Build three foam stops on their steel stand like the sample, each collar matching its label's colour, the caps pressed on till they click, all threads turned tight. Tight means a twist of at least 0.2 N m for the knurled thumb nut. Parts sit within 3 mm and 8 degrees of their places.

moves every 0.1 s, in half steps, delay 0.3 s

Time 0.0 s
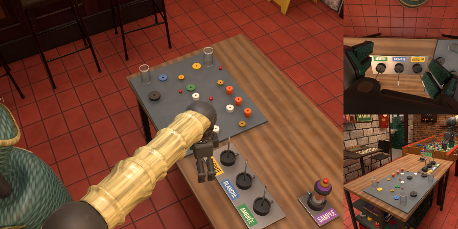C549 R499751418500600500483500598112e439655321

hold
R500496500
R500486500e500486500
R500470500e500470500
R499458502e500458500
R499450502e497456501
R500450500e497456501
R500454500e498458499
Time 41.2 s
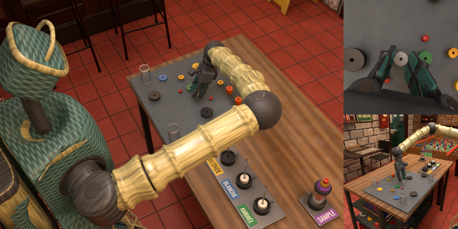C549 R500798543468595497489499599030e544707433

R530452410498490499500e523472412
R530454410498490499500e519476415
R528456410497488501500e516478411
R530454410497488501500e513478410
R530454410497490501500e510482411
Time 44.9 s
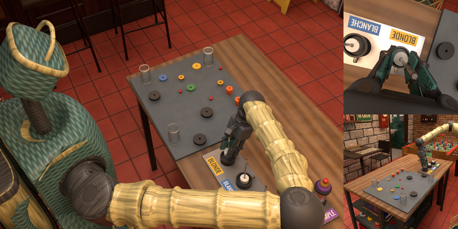C549 R527797461470594486458500591029e553710355

hold
R497502501500500500516
hold
hold
R500500500
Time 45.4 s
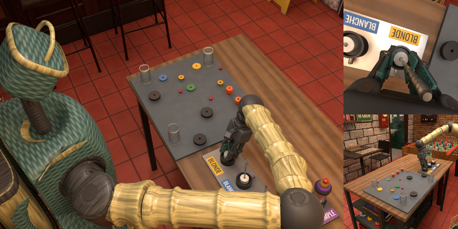C549 R527799462471595486458500591030e554710355

hold
hold
hold
R500480500
R500456500
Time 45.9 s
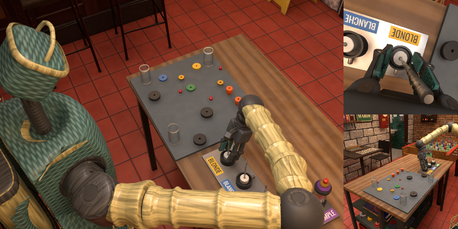C549 R527799462471595486458500591046e554710355

R497426501e493476486
R497404501e491472485
R498396499
R499396502
R501400507e490462498
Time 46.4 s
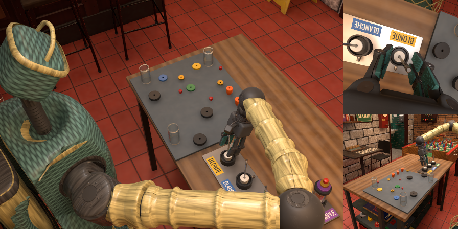C549 R527784462471595487458500591046e552705352

R504416515500500500500e493470506
R517446538502500494500e498474530
R526476561504498491500e504478556
R535508580505498489500e509488569
R538534588506500487500e512498579
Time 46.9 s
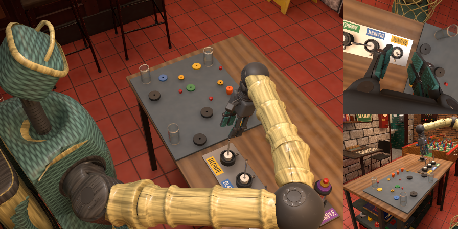C549 R530761467474596488458499591046e550696353

R536552587506500487500e511506581
R535558585507500488500e509512580
R536562583507500488500e507514575
R537562586508500486500e506518577
R535562585508500486500e504522576
